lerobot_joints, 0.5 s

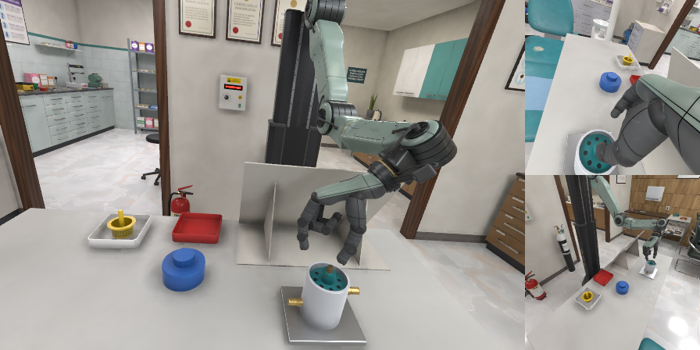R joints -8 31 67 -41 -104 123, 681 -74 160, 28 -15 -95, -46 -89 1, 33, tips 19 20 149, 20 92 150, 8 52 90, -13 48 80. Torso joints 837. Base. Camera 1063 -243 445, -93 9 -35, 5 99 10
{"j1.pos": -7.7, "j2.pos": 30.6, "j3.pos": 67.4, "j4.pos": -41.4, "j5.pos": -104.3, "j6.pos": 123.2, "grip.pos": 29, "thumb_x.pos": 19.5, "thumb_y.pos": 19.7, "thumb_z.pos": 148.8, "index_x.pos": 19.7, "index_y.pos": 92.3, "index_z.pos": 149.9, "middle_x.pos": 7.7, "middle_y.pos": 52.3, "middle_z.pos": 90.0, "ring_x.pos": -13.4, "ring_y.pos": 48.5, "ring_z.pos": 79.9, "t1.pos": 836.8, "forward.pos": 0.0, "left.pos": 0.0, "turn_left.pos": 0.0}

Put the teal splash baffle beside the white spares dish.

{"j1.pos": -9.8, "j2.pos": 36.8, "j3.pos": 54.6, "j4.pos": -39.3, "j5.pos": -106.2, "j6.pos": 138.5, "grip.pos": 29, "thumb_x.pos": 19.6, "thumb_y.pos": 19.7, "thumb_z.pos": 148.8, "index_x.pos": 19.4, "index_y.pos": 92.9, "index_z.pos": 150.1, "middle_x.pos": 7.7, "middle_y.pos": 52.3, "middle_z.pos": 90.4, "ring_x.pos": -13.5, "ring_y.pos": 48.3, "ring_z.pos": 80.5, "t1.pos": 836.7, "forward.pos": 0.0, "left.pos": 0.0, "turn_left.pos": 0.0}
